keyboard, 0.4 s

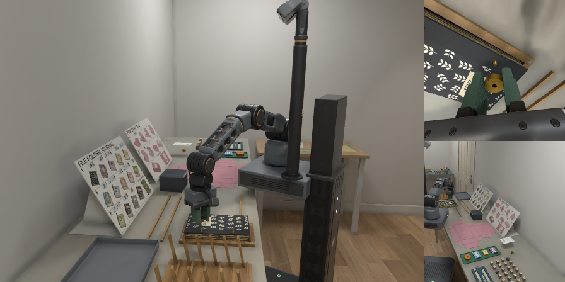R -34 498 1027, 0 100 1, -80 0 -60, 24. Base. Camera 581, 0 22 97, 100 -1 0

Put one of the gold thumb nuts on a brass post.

> f3 s3 x8
